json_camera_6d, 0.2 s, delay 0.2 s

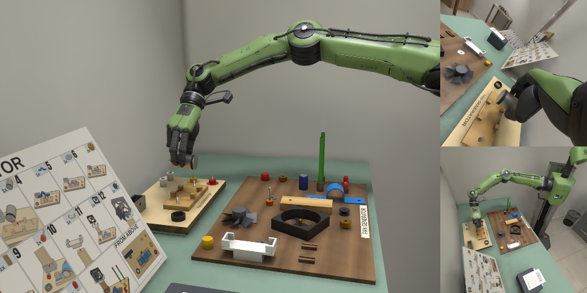R -92 32 1016, -13 97 20, -30 15 -94, 30, tips 16 23 124, 24 68 125, 7 68 125, -10 43 55. Base. Camera 428, -3 -96 -27
{"arm": {"position": [-0.092, 0.032, 1.016], "rotation": [0.944, 0.179, -0.277, -0.305, 0.151, -0.940], "gripper": 0.030, "thumb": [0.016, 0.023, 0.124], "index": [0.024, 0.068, 0.125], "middle": [0.007, 0.068, 0.125], "ring": [-0.010, 0.043, 0.055]}, "base": [0.000, 0.000, 0.000]}

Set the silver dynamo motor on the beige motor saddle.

{"arm": {"position": [-0.091, 0.066, 1.026], "rotation": [0.945, 0.175, -0.276, -0.303, 0.149, -0.941], "gripper": 0.015, "thumb": [0.018, 0.053, 0.115], "index": [0.021, 0.054, 0.121], "middle": [0.006, 0.053, 0.120], "ring": [-0.010, 0.043, 0.055]}, "base": [0.000, 0.000, 0.000]}
